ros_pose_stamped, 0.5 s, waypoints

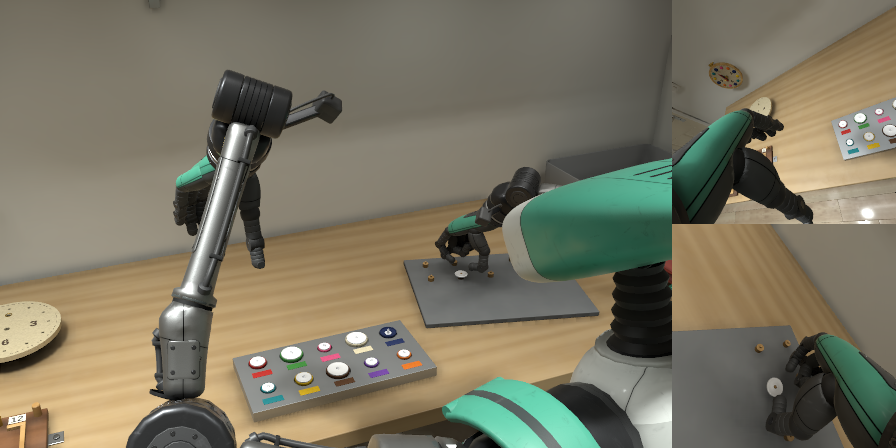R 644 -280 872, 1 1 -100, 97 24 1, 19, tips 17 23 106, 17 71 108, 6 43 74, -10 40 66, -21 39 59. L 467 284 1185, 0 0 -100, -100 0 0, 96, tips 15 12 123, 21 -106 124, 4 -106 125, -13 -107 122, -28 -104 102. Base. Camera -242 613 1578, 75 -50 -44, -57 -82 -3
right_pose: {position: {x: 0.6438, y: -0.2795, z: 0.8724}, orientation: {x: -0.616, y: -0.788, z: -0.007, w: 0.001}}
right_gripper: {position: 0.0191}
right_thumb: {thumb_x: 0.0172, thumb_y: 0.0230, thumb_z: 0.1062}
right_index: {index_x: 0.0168, index_y: 0.0708, index_z: 0.1082}
right_middle: {middle_x: 0.0063, middle_y: 0.0434, middle_z: 0.0741}
right_ring: {ring_x: -0.0100, ring_y: 0.0402, ring_z: 0.0661}
right_little: {little_x: -0.0213, little_y: 0.0393, little_z: 0.0594}
left_pose: {position: {x: 0.4673, y: 0.2842, z: 1.1853}, orientation: {x: -0.707, y: 0.707, z: -0.001, w: 0.000}}
left_gripper: {position: 0.0960}
left_thumb: {thumb_x: 0.0150, thumb_y: 0.0120, thumb_z: 0.1231}
left_index: {index_x: 0.0211, index_y: -0.1057, index_z: 0.1242}
left_middle: {middle_x: 0.0040, middle_y: -0.1062, middle_z: 0.1253}
left_ring: {ring_x: -0.0125, ring_y: -0.1069, ring_z: 0.1215}
left_little: {little_x: -0.0281, little_y: -0.1044, little_z: 0.1022}
base: {forward: 0.0000, left: 0.0000, turn_left: 0.000}

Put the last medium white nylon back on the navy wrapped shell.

right_pose: {position: {x: 0.6444, y: -0.2798, z: 0.8664}, orientation: {x: -0.618, y: -0.786, z: -0.006, w: 0.001}}
right_gripper: {position: 0.0187}
right_thumb: {thumb_x: 0.0173, thumb_y: 0.0229, thumb_z: 0.1063}
right_index: {index_x: 0.0168, index_y: 0.0710, index_z: 0.1084}
right_middle: {middle_x: 0.0063, middle_y: 0.0435, middle_z: 0.0746}
right_ring: {ring_x: -0.0104, ring_y: 0.0406, ring_z: 0.0661}
right_little: {little_x: -0.0211, little_y: 0.0393, little_z: 0.0594}
left_pose: {position: {x: 0.4673, y: 0.2845, z: 1.1851}, orientation: {x: -0.707, y: 0.707, z: -0.001, w: 0.000}}
